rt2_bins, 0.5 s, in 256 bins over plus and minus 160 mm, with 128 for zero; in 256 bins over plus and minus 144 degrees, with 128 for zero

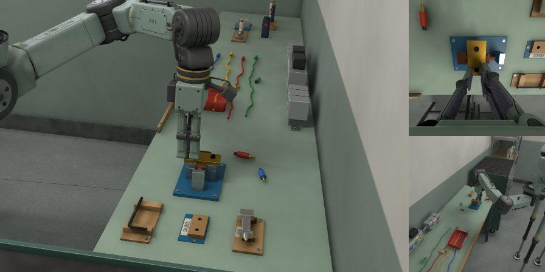R 642 8 72, 0 0 -100, -9 -100 0, 17. Base. Camera 691 -896 543, -2 90 -44, 100 5 6

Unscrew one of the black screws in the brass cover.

0 128 128 128 128 128 128 254 128 128 128
